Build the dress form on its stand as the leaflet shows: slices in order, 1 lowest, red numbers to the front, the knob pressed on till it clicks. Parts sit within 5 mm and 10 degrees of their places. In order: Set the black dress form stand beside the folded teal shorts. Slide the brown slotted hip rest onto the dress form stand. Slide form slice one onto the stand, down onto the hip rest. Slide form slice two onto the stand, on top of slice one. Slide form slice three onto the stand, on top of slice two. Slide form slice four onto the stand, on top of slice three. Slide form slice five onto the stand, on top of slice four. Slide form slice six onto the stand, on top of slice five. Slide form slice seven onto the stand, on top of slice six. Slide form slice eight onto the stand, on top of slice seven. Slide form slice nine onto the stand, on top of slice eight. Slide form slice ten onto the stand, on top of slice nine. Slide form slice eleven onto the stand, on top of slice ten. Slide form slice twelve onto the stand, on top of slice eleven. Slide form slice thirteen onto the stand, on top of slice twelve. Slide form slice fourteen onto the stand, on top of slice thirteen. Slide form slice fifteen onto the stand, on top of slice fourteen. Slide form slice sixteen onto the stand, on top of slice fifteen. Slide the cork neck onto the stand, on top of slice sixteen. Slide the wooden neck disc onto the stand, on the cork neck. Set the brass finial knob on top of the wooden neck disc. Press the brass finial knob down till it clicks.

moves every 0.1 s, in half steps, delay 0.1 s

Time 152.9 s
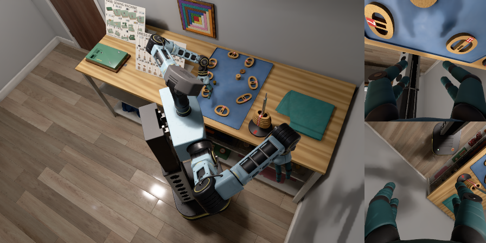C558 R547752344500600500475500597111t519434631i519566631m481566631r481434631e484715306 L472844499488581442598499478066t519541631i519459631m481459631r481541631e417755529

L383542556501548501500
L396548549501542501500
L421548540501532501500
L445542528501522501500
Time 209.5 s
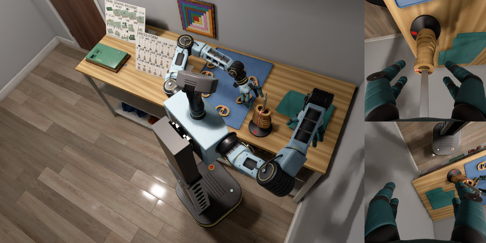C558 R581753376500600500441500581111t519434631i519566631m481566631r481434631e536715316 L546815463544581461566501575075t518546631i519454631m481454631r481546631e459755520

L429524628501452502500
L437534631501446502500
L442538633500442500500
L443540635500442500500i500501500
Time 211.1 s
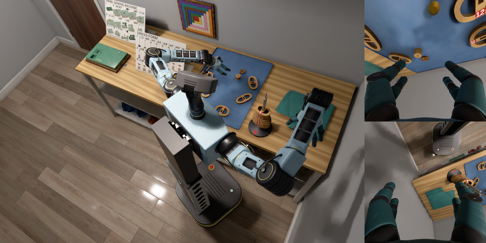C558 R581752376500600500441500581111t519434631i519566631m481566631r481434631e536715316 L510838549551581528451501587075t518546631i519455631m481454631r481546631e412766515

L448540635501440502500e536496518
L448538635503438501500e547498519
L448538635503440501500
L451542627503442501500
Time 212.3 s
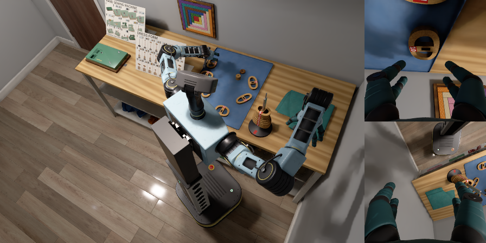C558 R581752376500600500441500581111t519434631i519566631m481566631r481434631e536715316 L493856592523581554408500540075t518546631i519455631m481454631r481546631e430770521

hold
hold
hold
L501498497
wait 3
L502512499
L504526500502498499500
L504538500
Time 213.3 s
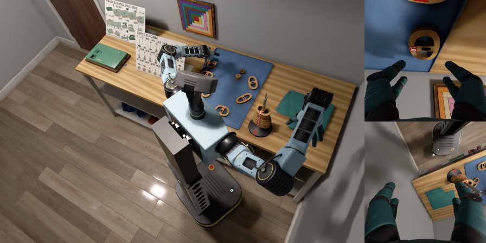C558 R581752376500600500441500581111t519434631i519566631m481566631r481434631e536715316 L493856592523581554408500540075t518546631i519455631m481454631r481546631e431770521

L504540500
L502538499e517528498
L501532497e512524497
L499520498e508520498
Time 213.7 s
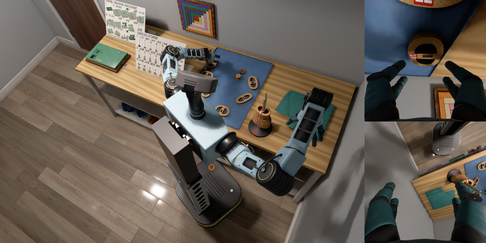C558 R581753376500600500441500581111t519434631i519566631m481566631r481434631e536715316 L494863592523581554408500539075t518546631i519455631m481454631r481546631e434773521

L501510497
L505502496
L510500493
L515498490
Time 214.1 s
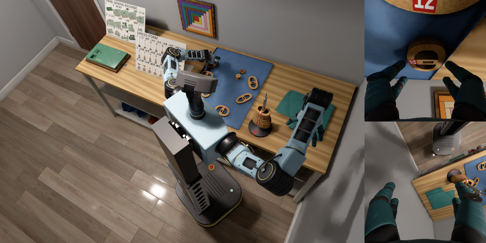C558 R581752376500600500441500581111t519434631i519566631m481566631r481434631e536715316 L494865592523581555408500539075t518546631i519455631m481454631r481546631e435775521

L518498491
L520498490
L517498489
L509502491
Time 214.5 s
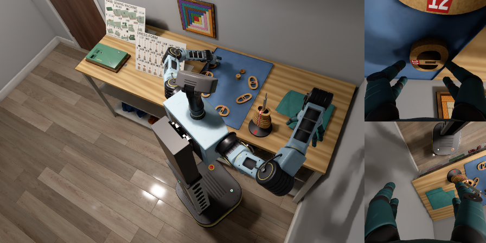C558 R581752376500600500441500581111t519434631i519566631m481566631r481434631e536715316 L497866591523581555408500539075t518546631i519455631m481454631r481546631e437776521

L501506493
L495510494
L491510495
hold
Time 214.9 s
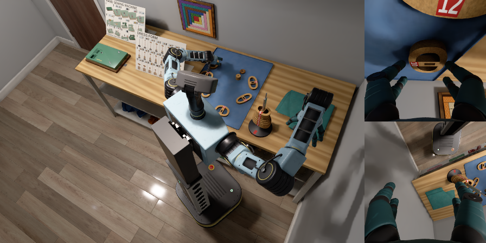C558 R581752376500600500441500581111t519434631i519566631m481566631r481434631e536715316 L498867590523581555408500539075t518546631i519455631m481454631r481546631e437776521

hold
hold
hold
Lt500494500i500508500
Li500510500
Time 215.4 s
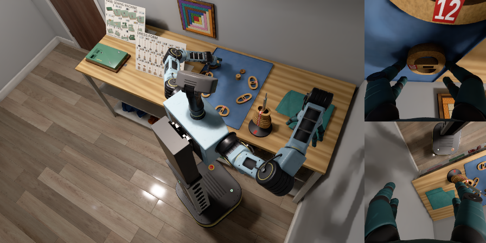C558 R581752376500600500441500581111t519434631i519566631m481566631r481434631e536715316 L497868590523581555408500539074t518546631i519455631m481454631r481546631e437777521

hold
Lt501498500i500506500
Lt501496500i500509499
Lt501495500i500513498
Lt501493500i500515498
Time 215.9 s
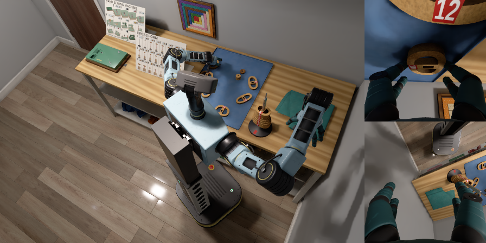C558 R581752376500600500441500581111t519434631i519566631m481566631r481434631e536715316 L497867590523581555408500539064t519542631i519461631m481454631r481546631e437777521

Lt500492499i500517497
Lt499490499i500518497
Lt499488499i500519497
hold
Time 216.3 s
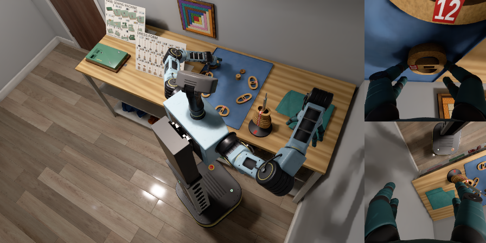C558 R581752376500600500441500581111t519434631i519566631m481566631r481434631e536715316 L497868590523581555408500539063t519542631i519463631m481454631r481546631e437777521

hold
L499476498
L500450496
L506422484500506500500
L513404467500514500500
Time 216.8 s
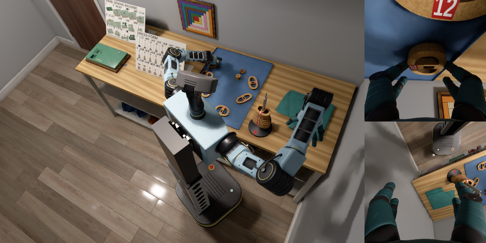C558 R581752376500600500441500581111t519434631i519566631m481566631r481434631e536715316 L497865590523581555408500539062t518542631i519463631m481454631r481546631e435775521

L524402439500524500500
L534406414499534498500
L541414397500542500500
L545416391500546500500
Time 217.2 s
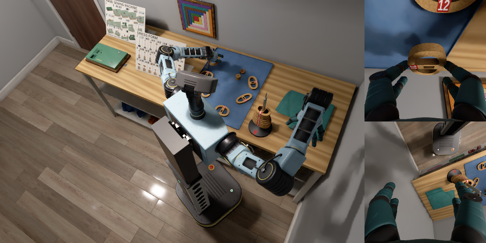C558 R581752376500600500441500581111t519434631i519566631m481566631r481434631e536715316 L500850582528581552412500548062t518542631i519463631m481454631r481546631e426770520

L546418389500546500500
L547418388499546498500
L547420386499546498500
L545420387500548500500
